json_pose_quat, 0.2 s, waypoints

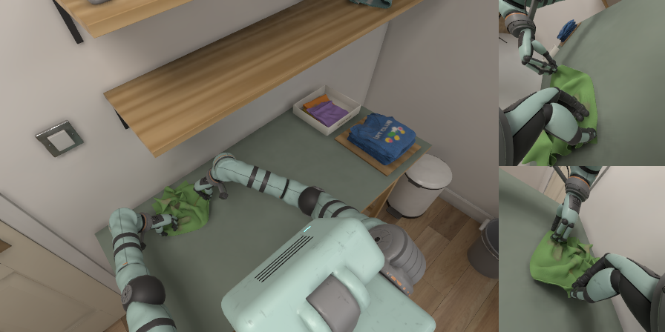R 632 -81 847, 0 0 -100, 73 68 0, 0, tips 12 30 105, 16 40 105, 4 41 105. L 634 84 793, 0 -2 -100, -2 100 -2, 21, tips 11 -20 105, 18 -54 106, 4 -55 105. Base. Camera 63 92 1720, 52 -34 -78, -62 -78 -7
{"right": {"position": [0.632, -0.081, 0.847], "rotation": [0.001, -0.399, -0.917, -0.001], "gripper": 0.000, "thumb": [0.012, 0.030, 0.105], "index": [0.016, 0.040, 0.105], "middle": [0.004, 0.041, 0.105]}, "left": {"position": [0.634, 0.084, 0.793], "rotation": [0.001, -0.009, 1.000, -0.009], "gripper": 0.021, "thumb": [0.011, -0.020, 0.105], "index": [0.018, -0.054, 0.106], "middle": [0.004, -0.055, 0.105]}, "base": [0.000, 0.000, 0.000]}

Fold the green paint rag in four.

{"right": {"position": [0.633, -0.081, 0.847], "rotation": [0.000, -0.401, -0.916, -0.002], "thumb": [0.014, 0.047, 0.099], "index": [0.017, 0.031, 0.100], "middle": [0.004, 0.037, 0.103]}, "left": {"position": [0.634, 0.084, 0.789], "rotation": [-0.001, -0.010, 1.000, -0.011], "gripper": 0.015, "thumb": [0.012, -0.020, 0.105], "index": [0.018, -0.048, 0.106], "middle": [0.004, -0.051, 0.105]}, "base": [0.000, 0.001, 0.000]}
